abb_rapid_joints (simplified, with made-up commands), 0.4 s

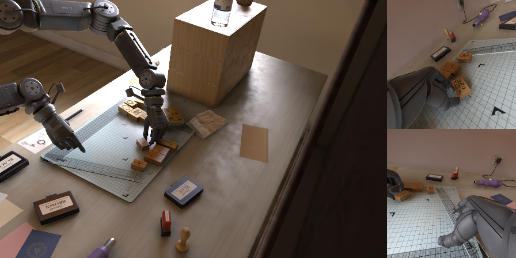R joints 73 -14 -99 87 -153 73 -53, 411 278 53, 3 51 -86, 100 -6 0, 37, tips 13 5 105, 13 74 106, 5 37 63, -8 34 55, -18 33 50. L joints 31 87 -54 86 117 -34 -19, 468 493 19, -2 -26 -97, -100 6 0, 7, tips 13 -26 104, 13 -53 105, 5 -37 63, -8 -34 55, -18 -33 50. Torso joints 614. Camera 1236 -74 789, -57 57 -59, 62 77 15
T_ROB_R: MoveAbsJ [72.9,-14.1,-99.4,87.1,-152.9,73.1,-52.9], v10, fine, tool0;
T_ROB_R: g_MoveTo 37.4;
T_ROB_R: Set_thumb [12.7,5.1,104.6];
T_ROB_R: Set_index [12.6,73.7,105.6];
T_ROB_R: Set_middle [5.2,36.5,62.6];
T_ROB_R: Set_ring [-8.4,34.0,55.5];
T_ROB_R: Set_little [-17.7,32.8,50.0];
T_ROB_L: MoveAbsJ [31.3,86.9,-53.8,85.7,117.0,-33.8,-19.4], v10, fine, tool0;
T_ROB_L: g_MoveTo 6.6;
T_ROB_L: Set_thumb [12.8,-25.6,104.4];
T_ROB_L: Set_index [12.8,-52.9,105.1];
T_ROB_L: Set_middle [5.1,-36.7,62.5];
T_ROB_L: Set_ring [-8.2,-33.9,55.5];
T_ROB_L: Set_little [-18.3,-32.9,50.1];
Set_torso [614.2];

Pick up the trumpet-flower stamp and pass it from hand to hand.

T_ROB_R: Set_index [13.1,73.4,105.4];
T_ROB_R: Set_middle [5.2,36.7,63.2];
T_ROB_R: Set_ring [-8.5,34.1,55.5];
T_ROB_R: Set_little [-17.5,32.8,49.9];
T_ROB_L: MoveAbsJ [30.2,88.4,-54.6,91.2,115.1,-29.9,-13.4], v60, fine, tool0;
T_ROB_L: g_MoveTo 7.0;
T_ROB_L: Set_thumb [13.0,-25.7,104.4];
T_ROB_L: Set_index [12.5,-52.7,105.9];
T_ROB_L: Set_middle [5.1,-36.6,62.9];
T_ROB_L: Set_ring [-8.3,-34.0,54.9];
T_ROB_L: Set_little [-18.0,-32.9,49.5];
